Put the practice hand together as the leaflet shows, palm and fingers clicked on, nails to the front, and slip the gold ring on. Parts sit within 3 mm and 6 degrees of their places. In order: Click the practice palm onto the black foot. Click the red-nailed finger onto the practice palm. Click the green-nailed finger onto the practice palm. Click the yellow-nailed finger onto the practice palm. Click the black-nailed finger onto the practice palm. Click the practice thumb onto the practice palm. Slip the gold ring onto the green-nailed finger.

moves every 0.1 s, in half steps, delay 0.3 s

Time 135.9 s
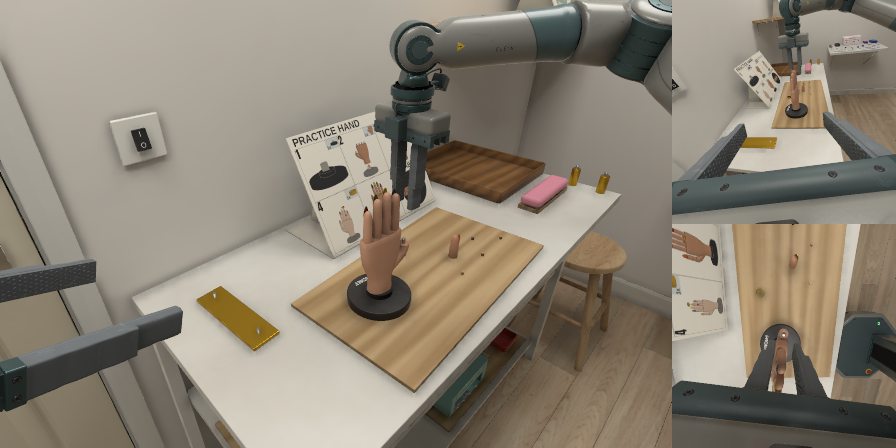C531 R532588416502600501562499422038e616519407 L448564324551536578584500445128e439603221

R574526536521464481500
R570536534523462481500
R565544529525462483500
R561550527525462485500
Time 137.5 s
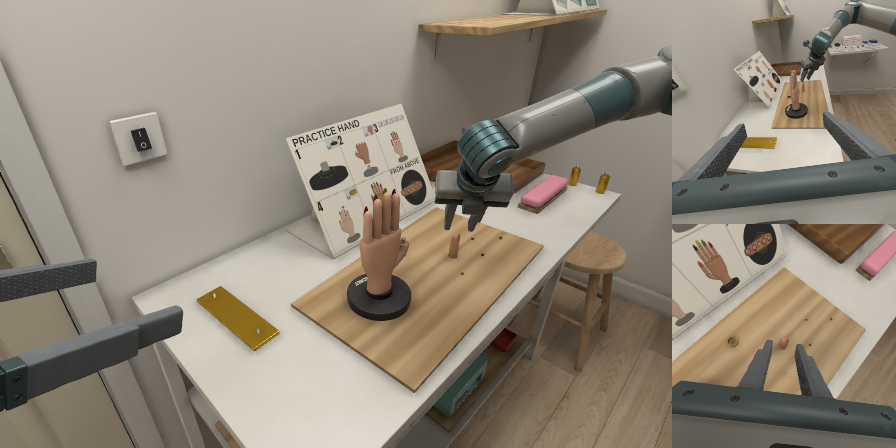C531 R563616435509584554599500484038e639537412 L448564325551536578584500445128e439603221

hold
hold
R504520508
R505542516
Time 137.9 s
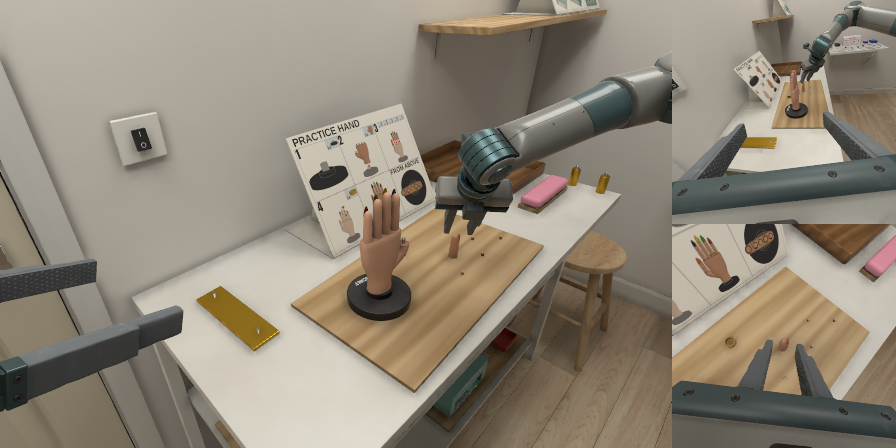C531 R563617436508583555599500485038e639538412 L448564325551536578584500445128e439603221

R509564526
R506572530
R507564526
R505550520
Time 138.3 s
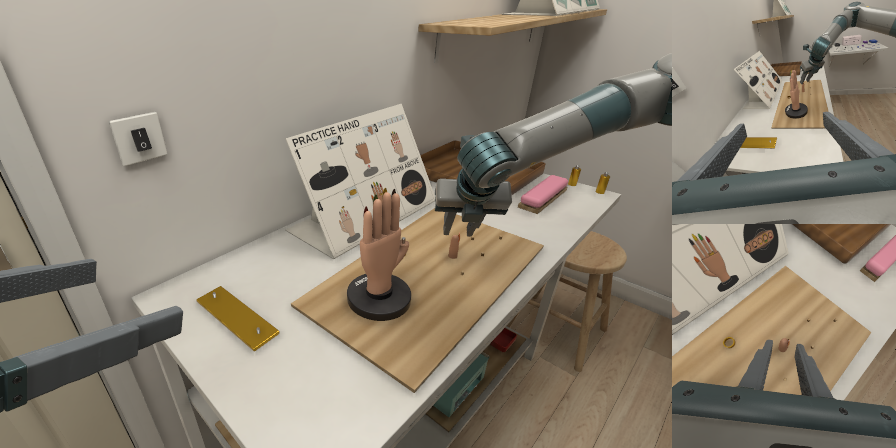C531 R564622438509583555599500485038e638541412 L448564324551536578584500445128e439603221

R503528510
Re496504502
hold
hold
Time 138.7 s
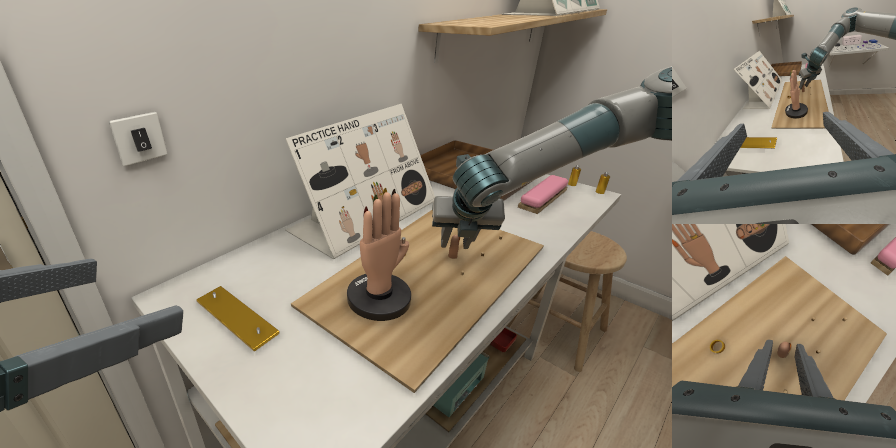C531 R564631442509583555599500485038e638546413 L448564325551536578584500445128e439603221

hold
R500498498500500500462
hold
hold
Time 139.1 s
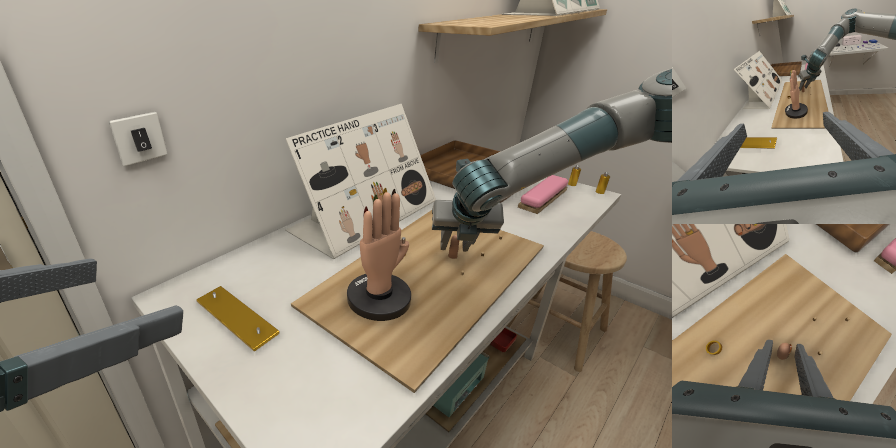C531 R565632442508583555599500485038e638546413 L448564325551536578584500445128e439603221

hold
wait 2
R502478498
R502458498500498500500
R498444498500490500500
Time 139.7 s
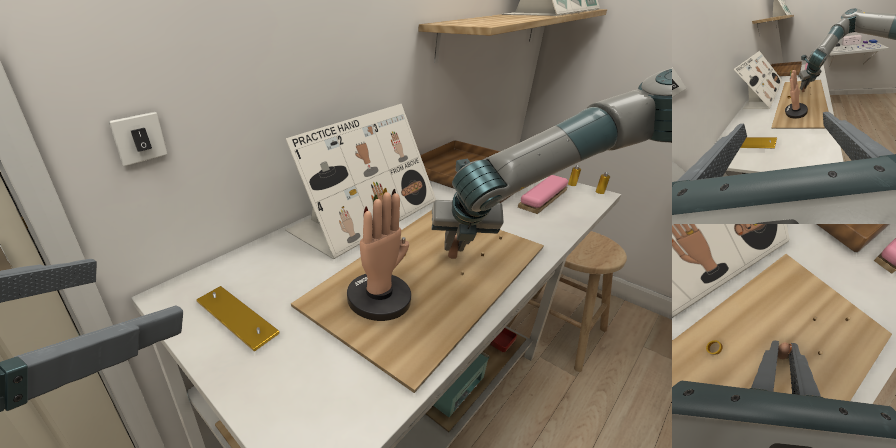C531 R564632442508583555599500485019e638546413 L448564325551536578584500445128e439603221

R496444498500480500500e526480491
R492452498500468500500e539484490
R490456498500458500500e549488486
R486458495500452500500e555496487
